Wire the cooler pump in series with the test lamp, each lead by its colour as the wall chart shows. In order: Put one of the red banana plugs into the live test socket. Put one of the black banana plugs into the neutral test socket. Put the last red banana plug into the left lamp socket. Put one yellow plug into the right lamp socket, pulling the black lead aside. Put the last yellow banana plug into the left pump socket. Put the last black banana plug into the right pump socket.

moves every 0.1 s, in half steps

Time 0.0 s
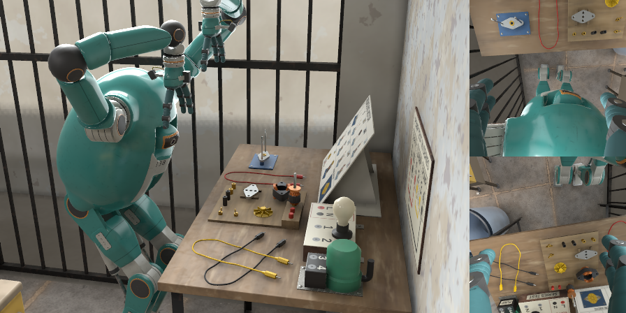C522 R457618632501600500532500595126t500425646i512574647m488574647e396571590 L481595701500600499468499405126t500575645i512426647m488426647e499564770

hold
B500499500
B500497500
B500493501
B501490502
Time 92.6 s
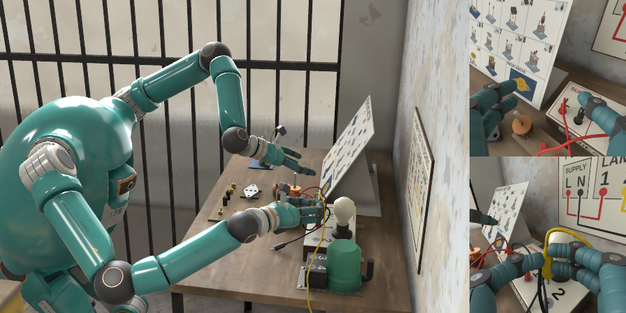C522 R548653561578506562562499422004t500488630i512508631m488510631e435670500 L547651611582546534536505407074t500546646i512455647m488455647e486581652

hold
hold
hold
hold
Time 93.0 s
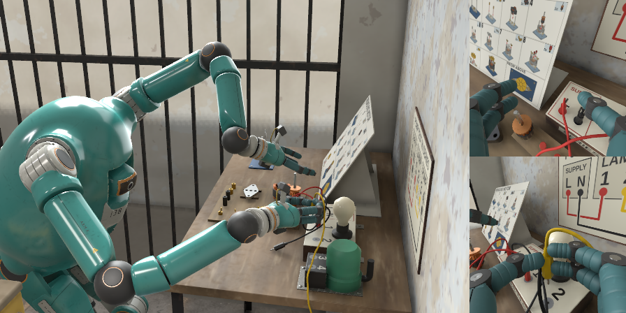C522 R548653561578506562562499422004t500488630i512508631m488510631e435670500 L547651611582546534536505407074t500546646i512455647m488455647e486581652

hold
hold
hold
hold
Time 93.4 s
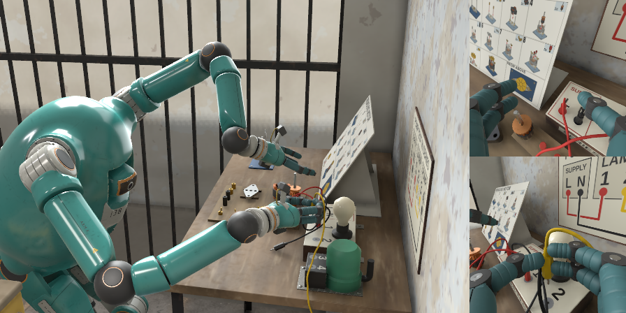C522 R548653561578506562562499422004t500488630i512508631m488510631e435670500 L547651611582546534536505407074t500546646i512455647m488455647e486581652

hold
hold
hold
hold
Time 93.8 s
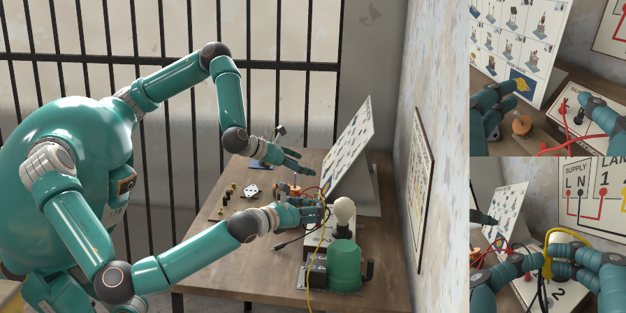C522 R548653561578506562562499422004t500488630i512508631m488510631e435670500 L547651611582546534536505407074t500546646i512455647m488455647e486581652

hold
hold
hold
hold
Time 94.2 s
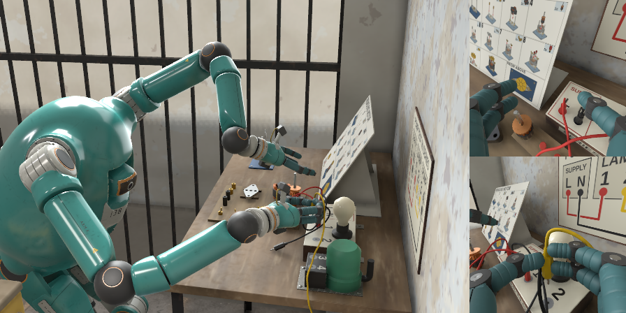C522 R548653561578506562562499422004t500488630i512508631m488510631e435670500 L547651611582546534536505407074t500546646i512455647m488455647e486581652

hold
hold
hold
hold
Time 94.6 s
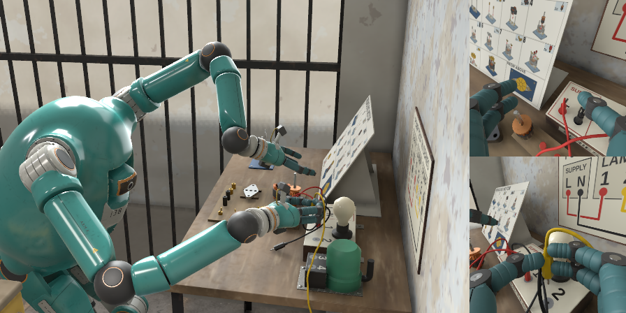C522 R548653561578506562562499422004t500488630i512508631m488510631e435670500 L547651611582546534536505407074t500546646i512455647m488455647e486581652

hold
hold
hold
hold
